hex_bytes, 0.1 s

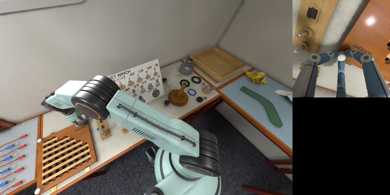R -433 651 241, 0 100 0, -87 0 -50, 21, tips 0 -18 147, 16 9 147, -16 9 147. Base. Camera 693, 0 83 55, 100 0 0

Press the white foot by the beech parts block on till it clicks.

800800800800800800F798008008008168097F080D7FF7F4800800800
